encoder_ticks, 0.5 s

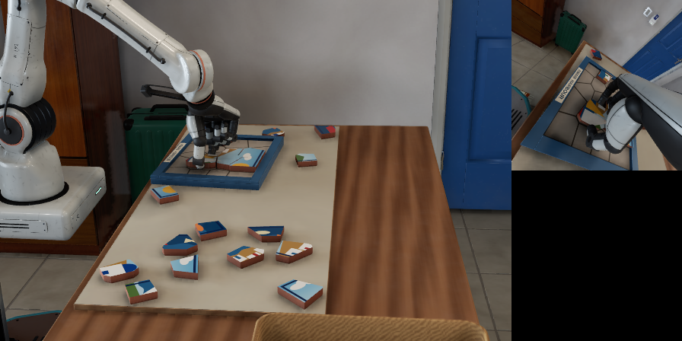R joints 9 5 120 21 75 -134, 492 64 37, -1 0 -100, 15 99 -1, 35, tips 23 28 163, 21 105 165, 9 64 89, -15 61 80, -31 59 72. Torso joints 385. Base. Camera 847 -1635 697, -13 92 -37, 99 12 -3
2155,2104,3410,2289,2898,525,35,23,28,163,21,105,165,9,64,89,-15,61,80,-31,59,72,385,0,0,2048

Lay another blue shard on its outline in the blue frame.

2155,2100,3408,2285,2903,528,36,22,27,166,21,107,168,9,64,90,-14,61,79,-31,59,72,385,0,0,2048
